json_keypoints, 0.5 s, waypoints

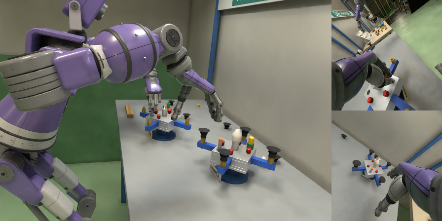R 433 -369 250, 0 0 -100, 100 0 0, 96, tips 15 -12 123, 21 106 124, 4 106 125, -13 107 122. L 388 60 136, 5 -7 -100, -13 99 -8, 3, tips 15 -37 124, 24 -53 126, 6 -57 126, -10 -43 56. Base. Camera 199 -972 468, 23 92 -31, 97 -22 6
{"right": {"points": [432.6, -369.4, 370.3, 374.7, -369.2, 250.3, 490.7, -369.2, 250.4], "thumb": [15.0, -12.0, 123.1], "index": [21.1, 105.7, 124.2], "middle": [4.0, 106.2, 125.3], "ring": [-12.5, 106.7, 121.6]}, "left": {"points": [382.4, 68.1, 255.2, 386.4, 70.9, 134.7, 389.4, 48.2, 136.5], "thumb": [14.7, -37.1, 124.4], "index": [24.4, -53.3, 125.8], "middle": [5.7, -56.9, 125.7], "ring": [-10.0, -43.1, 55.8]}, "base": [0.0, 0.0, 0.000]}

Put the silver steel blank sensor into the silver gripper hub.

{"right": {"thumb": [14.9, -11.9, 123.1], "ring": [-12.6, 106.7, 121.6]}, "left": {"points": [382.3, 68.1, 255.6, 384.9, 82.4, 134.2, 390.8, 36.7, 137.8], "thumb": [14.6, -24.9, 124.1], "index": [23.9, -69.8, 125.2], "middle": [5.6, -70.3, 125.3], "ring": [-10.0, -42.1, 60.3]}, "base": [0.0, -0.1, 0.000]}
